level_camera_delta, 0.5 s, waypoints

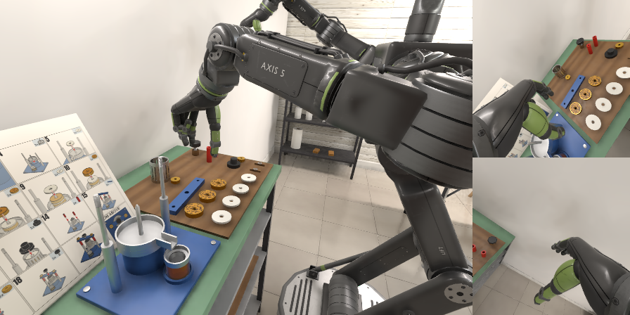R 51 1 1094, 0 100 0, -93 0 37, 96, tips 15 -12 123, 21 106 124, 4 106 125, -13 107 122, -28 104 102. L -69 199 507, 0 100 0, 71 0 -70, 72, tips 15 -4 125, 24 -91 126, 6 -91 125, -10 -40 66, -21 -39 60. Base. Camera 416, 2 41 91, 100 -4 0

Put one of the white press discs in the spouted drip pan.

R500500500 L544583507500523499501t500501500i500500499m500500500r500500500l500500500 B500499500
